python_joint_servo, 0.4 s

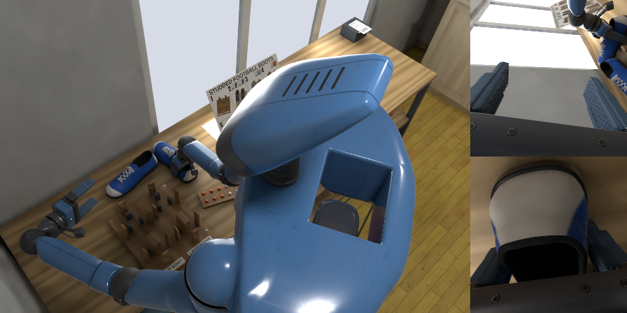R joints 33 22 50 1 -58 -5, 511 -494 821, 21 -12 -97, 48 87 0, 83. L joints -5 41 54 84 -98 -1, 611 -54 1204, -23 -97 -12, 11 10 -99, 94. Torso joints 831. Base. Camera -26 536 2388, 17 -59 -79, -95 -32 4
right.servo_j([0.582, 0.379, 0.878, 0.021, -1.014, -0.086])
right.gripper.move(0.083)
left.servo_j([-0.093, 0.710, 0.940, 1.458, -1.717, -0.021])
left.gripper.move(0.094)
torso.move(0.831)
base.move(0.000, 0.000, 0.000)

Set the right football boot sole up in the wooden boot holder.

right.servo_j([0.582, 0.349, 0.984, 0.020, -1.089, -0.084])
right.gripper.move(0.072)
left.servo_j([-0.092, 0.707, 0.946, 1.459, -1.718, -0.019])
